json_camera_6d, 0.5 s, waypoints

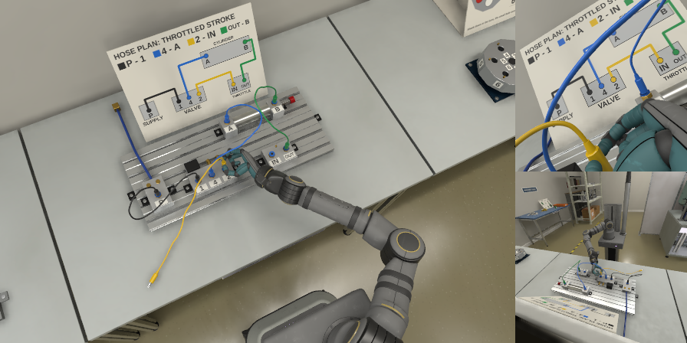R -102 -21 1199, -97 16 17, -7 -91 42, 3, tips 16 27 90, 15 48 92, 5 38 52. Camera 2048, 4 -38 -92
{"arm": {"position": [-0.102, -0.021, 1.199], "rotation": [-0.224, -0.393, -0.892, -0.072, -0.906, 0.417], "gripper": 0.003, "thumb": [0.016, 0.027, 0.090], "index": [0.015, 0.048, 0.092], "middle": [0.005, 0.038, 0.052]}}

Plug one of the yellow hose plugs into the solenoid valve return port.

{"arm": {"position": [-0.099, -0.022, 1.202], "rotation": [-0.162, -0.356, -0.920, -0.082, -0.925, 0.372], "gripper": 0.000, "thumb": [0.016, 0.033, 0.088], "index": [0.016, 0.041, 0.088], "middle": [0.005, 0.038, 0.053]}}
